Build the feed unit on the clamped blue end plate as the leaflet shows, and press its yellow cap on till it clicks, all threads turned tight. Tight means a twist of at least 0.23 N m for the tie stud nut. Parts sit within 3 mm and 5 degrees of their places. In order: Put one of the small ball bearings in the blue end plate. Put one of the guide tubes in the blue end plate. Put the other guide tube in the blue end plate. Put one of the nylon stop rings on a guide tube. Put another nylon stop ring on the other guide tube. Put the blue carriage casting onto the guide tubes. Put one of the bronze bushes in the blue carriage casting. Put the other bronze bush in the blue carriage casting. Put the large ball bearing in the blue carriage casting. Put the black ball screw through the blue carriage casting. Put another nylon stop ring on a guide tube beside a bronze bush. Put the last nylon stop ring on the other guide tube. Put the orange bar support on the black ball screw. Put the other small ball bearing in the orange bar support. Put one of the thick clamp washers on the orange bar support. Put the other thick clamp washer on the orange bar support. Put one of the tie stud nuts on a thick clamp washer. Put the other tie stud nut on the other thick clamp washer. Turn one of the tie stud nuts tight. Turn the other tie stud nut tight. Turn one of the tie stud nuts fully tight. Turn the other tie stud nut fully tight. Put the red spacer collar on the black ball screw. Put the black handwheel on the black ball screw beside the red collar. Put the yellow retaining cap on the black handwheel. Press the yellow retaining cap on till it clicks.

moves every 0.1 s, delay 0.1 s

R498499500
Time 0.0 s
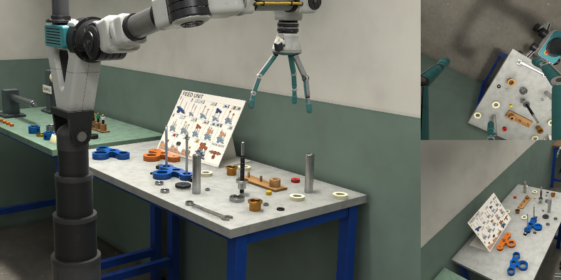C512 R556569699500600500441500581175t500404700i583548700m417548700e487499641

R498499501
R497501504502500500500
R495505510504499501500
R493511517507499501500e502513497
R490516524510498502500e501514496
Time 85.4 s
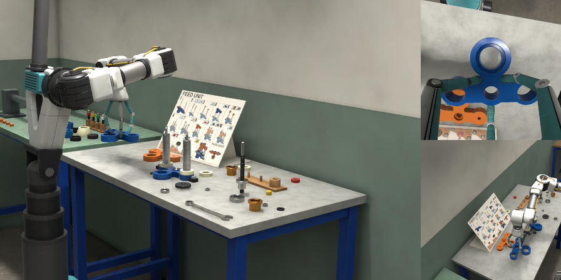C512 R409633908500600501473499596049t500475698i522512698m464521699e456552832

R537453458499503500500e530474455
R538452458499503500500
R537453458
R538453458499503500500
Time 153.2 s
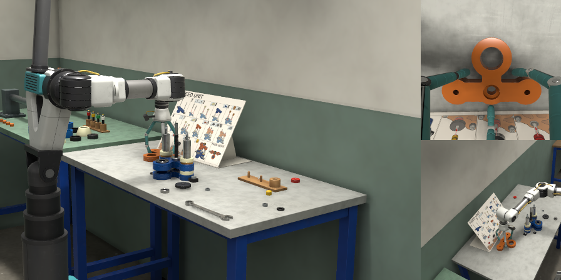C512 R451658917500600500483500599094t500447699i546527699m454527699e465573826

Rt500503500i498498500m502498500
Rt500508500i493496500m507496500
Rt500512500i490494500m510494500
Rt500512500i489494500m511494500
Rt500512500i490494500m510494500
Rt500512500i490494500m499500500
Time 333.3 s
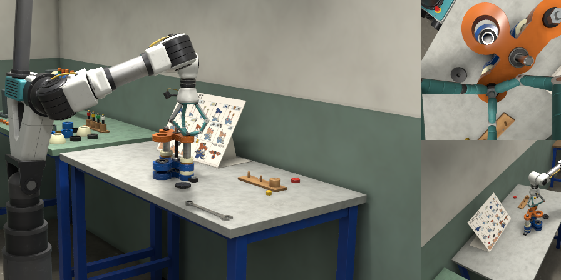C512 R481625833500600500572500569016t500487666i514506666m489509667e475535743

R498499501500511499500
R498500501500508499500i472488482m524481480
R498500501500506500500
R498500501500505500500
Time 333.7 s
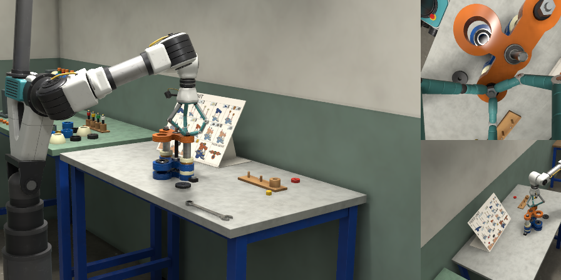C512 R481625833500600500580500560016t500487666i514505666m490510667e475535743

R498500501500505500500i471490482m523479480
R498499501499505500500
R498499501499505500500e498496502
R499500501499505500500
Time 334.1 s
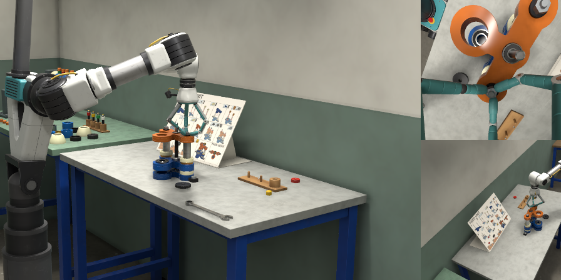C512 R481625833500600500582500557016t500487666i514505666m490511667e475535743

R498500501500505500500
R498500501500505500500i470491482m522477480
R498500501500505500500
R499500501500506500500
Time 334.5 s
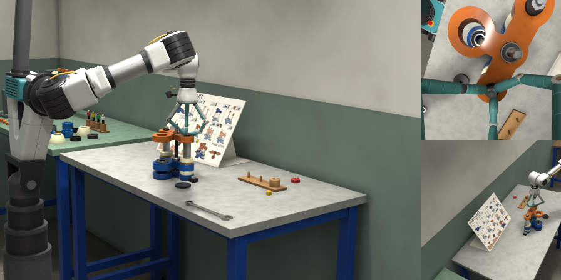C512 R481625833500600500585500553016t500487666i515505666m490511667e474533743

R499499501500499500500i470493482m522476480
R499499501500498500500
hold
Ri469493481m522475479
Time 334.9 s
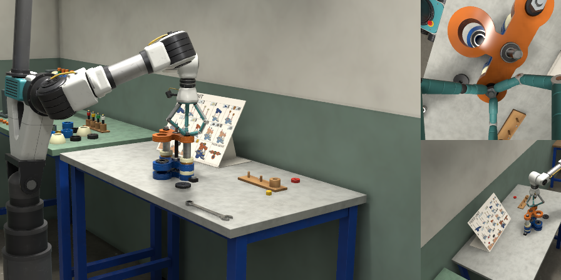C512 R481625833500600500584500554016t500487666i514505666m489511667e474533743

hold
Rt500517490i476495487m519484486
R499500500t500506497i491498497m507492496
Rt500499500i500500501m500500501
Rt500498500i501501500m499500500
R498498500t500498500i502501500m498501500
R498490500t500498500i502502501m497502500
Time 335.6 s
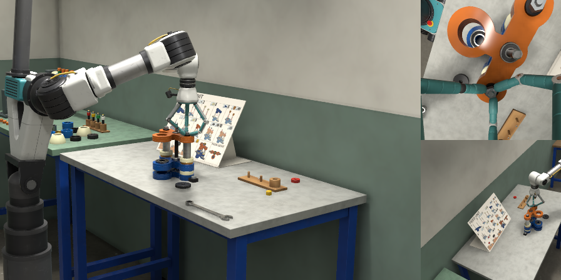C512 R481625833500600500585500553018t500485666i515504666m489511668e474533743

R499479500i502502501
R499468500i500502501m498500500
R498462500t500499501i500502501m498498500e494486498
R499466500t500498501e494486499
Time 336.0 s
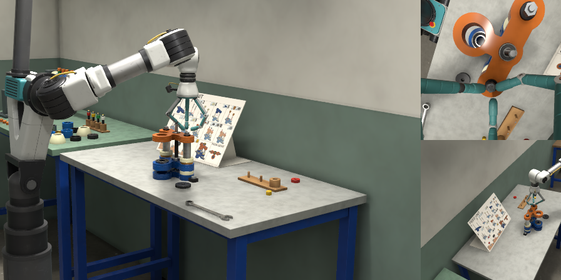C512 R481618833500600500585500553022t500484666i516507667m486512668e474532743

R498474500i500502501m499498500
R498485500i500501500
hold
hold
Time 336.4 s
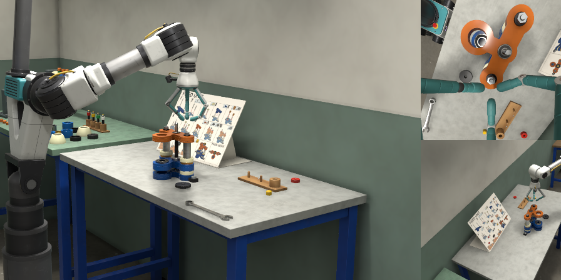C512 R481610833500600500585500553024t500482667i516509668m485510668e472527742

hold
Rt500499501i500501501m499500500
Rt500490511i507505511m492504510
Rt500467526i527516526m472515526
Rt500441529i551529530m449529530
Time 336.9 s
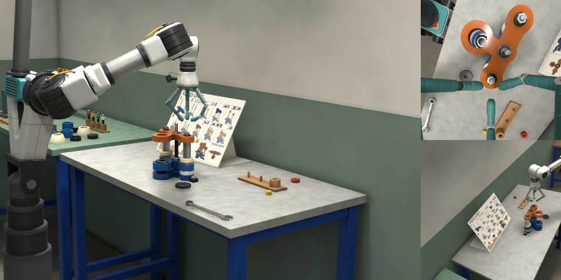C512 R481610833500600500585500553037t500474676i521512676m479513675e472527742

Rt500443518i555532518m445532518
hold
Rt500483500i515509499m485509499
Rt500492499
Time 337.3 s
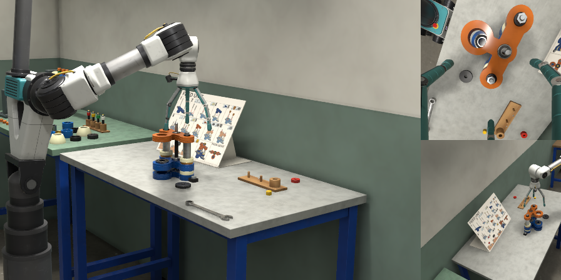C512 R481610833500600500585500553173t500410700i581547700m418547700e472527742

hold
hold
B505495500
B513486500
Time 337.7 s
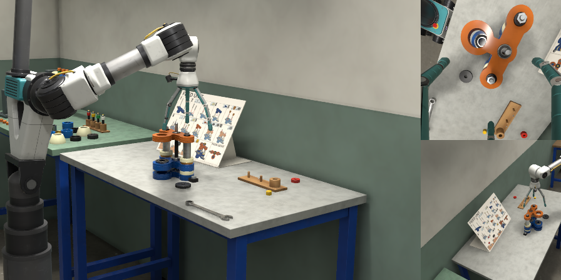C512 R481610833500600500585500553175t500404699i583548700m417548700e472527742

B522475500
B530466500
B537458500
B541454500
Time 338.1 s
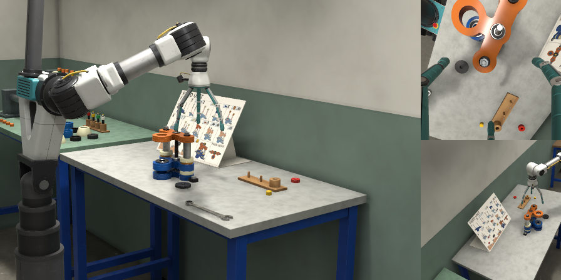C512 R492610832500600500585500553175t500403699i583548700m417548700e484527739

R501499498 B543452500
B543453500
B541457500
B536462500
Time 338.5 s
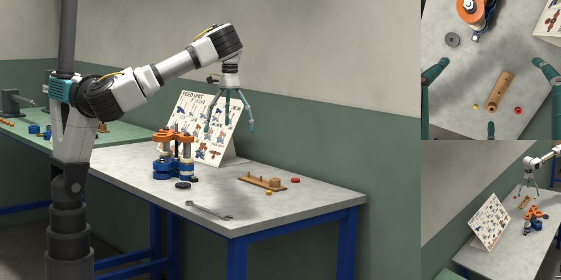C512 R523610824499600500585500553175t500403699i583548700m417548700e510527733

B529469500
B521477500
B512487500
hold
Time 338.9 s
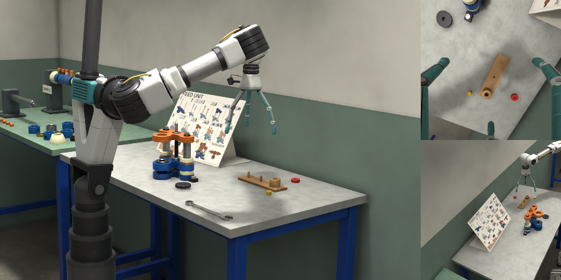C512 R539610821499600500585500553175t500403699i583548700m417548700e528527731

hold
hold
hold
hold
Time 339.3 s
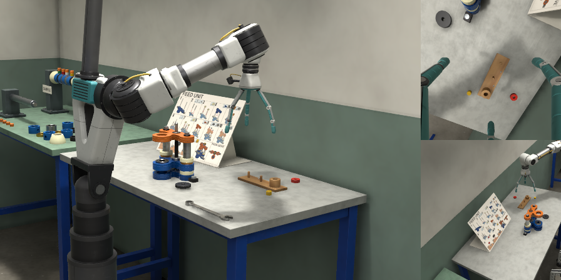C512 R538610822500600500585500553175t500403699i583548700m417548700e529527732

hold
hold
hold
hold
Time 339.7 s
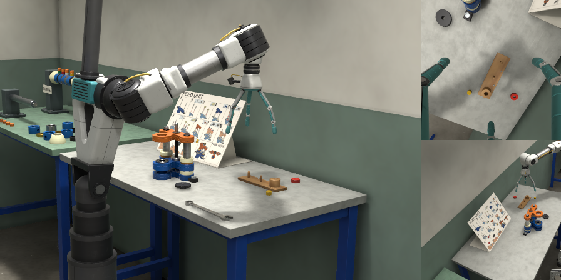C512 R539610821500600500585500553175t500403699i583548700m417548700e529527730

hold
R502502501t500505500i496497500m504497500
R506505501t500511500i491494500m509494500
R511511502500499500500t500512500i491494500m510494500
R516514503t500512500i491495500m509495500
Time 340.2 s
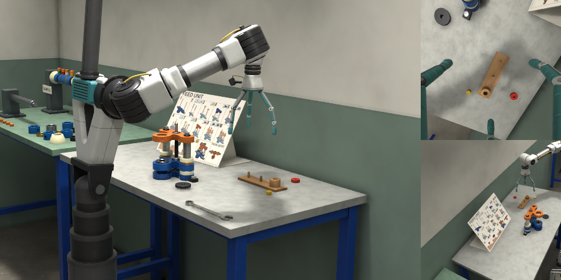C512 R540611822500600500585500553163t500412700i576544700m424544700e530528731

R520518503t500512500i491495500m509495500
R524521504500499500500t500512500i491495500m509495500
R526524504t500511500i491495500m509495500
R527525504500498499500t500512500i491495500m509495500
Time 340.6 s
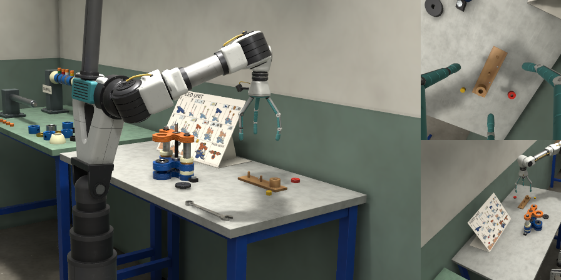C512 R548618823499600500584501554134t500428700i565537700m436537700e531532732

R527524504t500512500i491495500m509495500e504516511
R527524504500498499500t500512500i491495500m509495500
R526523504t500512500i491495500m510495500
R526524504t500512500i490495500m510494500
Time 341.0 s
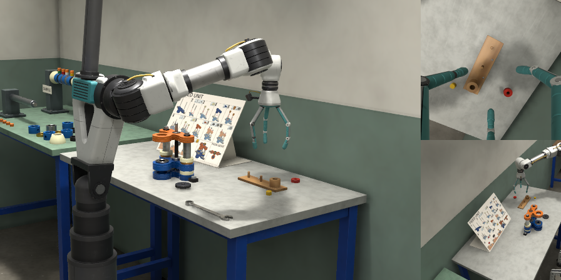C512 R557626824499600500583501556106t500444700i553530700m447530700e533538736

R527524504500499500500t500512500i490495500m510494500
R527524504500498499500t500512500i490494500m510494500
R527524504t500512500i490494500m510494500
R527524504t500512500i490494500m510494500
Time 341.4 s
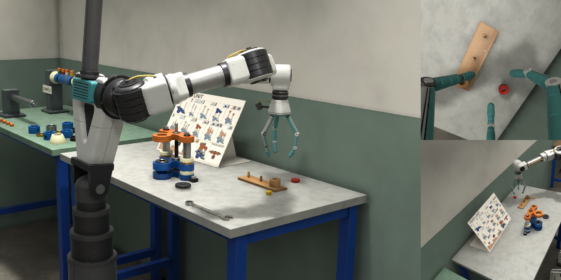C512 R567635826499600500582501557076t500460700i540524700m460523700e534545740

R527524504500499499500t500505500i489494500m511494500
R526524505500498500500i495497500m505497500
R523523504t500512497i487492497m513492497
R520521503t500503500i497498500m502499500e496520520
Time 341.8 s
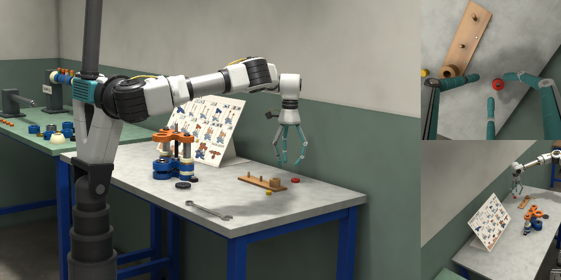C512 R576643827499600500581501558054t500468700i530517700m471517700e534552746

R516518502501499499500t500506499i491495498m509495498
R513514502t500495501i502501501m498501501
R509510502
R506507501t500496501m496502501
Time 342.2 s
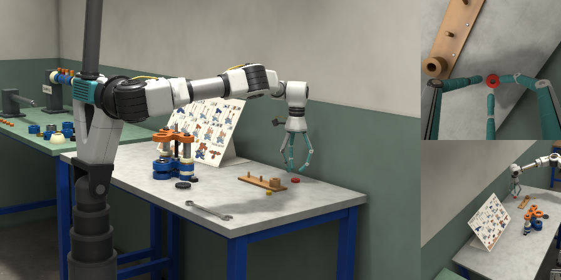C512 R582650828499600500581500559041t500473699i523513699m477513699e533558751

hold
R500500500
hold
hold
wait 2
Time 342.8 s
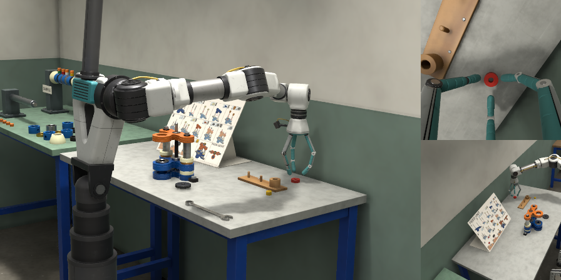C512 R584651828500600501581500559046t500470700i525515699m475514699e533560752

R498498499
hold
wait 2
R499508500
R500516500
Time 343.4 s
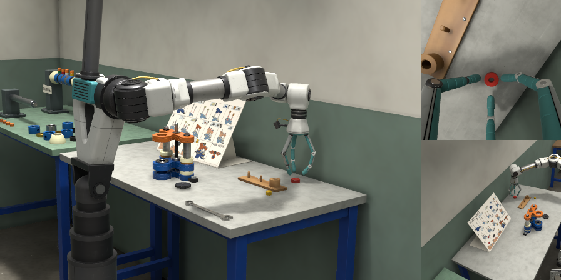C512 R584651828500600501581500559046t500470700i525515699m475514699e533560752

R499522500
R499519500
R499511500
hold
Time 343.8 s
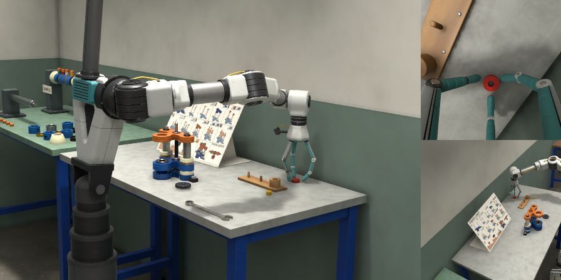C512 R584658828499600500581500559046t500470700i525515699m475514699e533564753

R498501500
hold
hold
hold
Rt500506500i495497500m505498500
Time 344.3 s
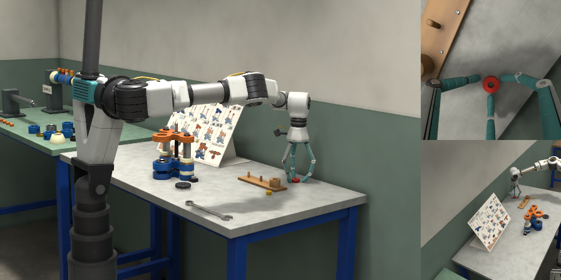C512 R584659828500600500581500559046t500470700i525515699m475514699e533565753

Rt500511500i491495500m509495500
Rt500504499i495497499m505497499
Rt500501500i499500500m500499500
Rt500503499i497499499m502499499
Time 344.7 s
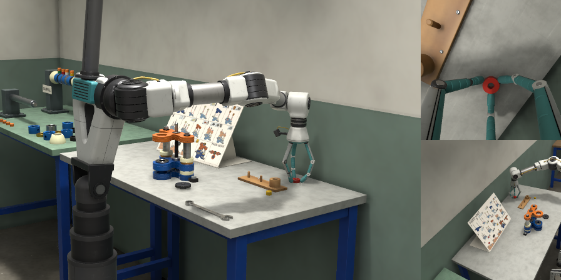C512 R584659828500600500581500559032t500477699i519511699m481511699e533565753

Rt500508498i492495498m508496498
Rt500510498i489493497m511494497
Rt500508498
R497493500m510494497
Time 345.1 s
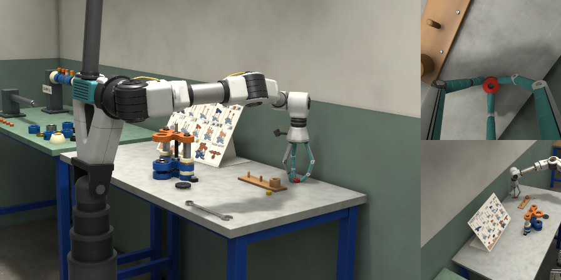C512 R584659828500600500581500559029t500480699i518511699m482511699e533565753

R494483500
R483473502e501481494
R466467505
R451465508
